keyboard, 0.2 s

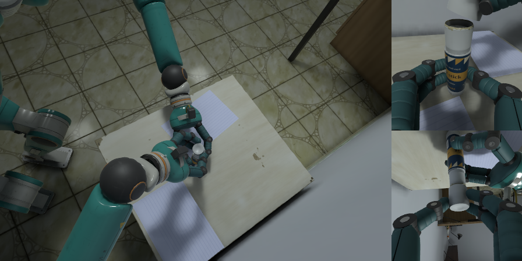R 85 559 195, 61 64 46, -58 -3 82, 20, tips 0 -17 144, 12 21 146, -12 20 146. L 94 656 208, 31 30 -90, -95 1 -32, 22, tips 0 20 145, 12 -18 146, -12 -19 145. Camera 697, 13 91 40, 99 -14 0

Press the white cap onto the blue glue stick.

R> f5 w1 x15 L> x15
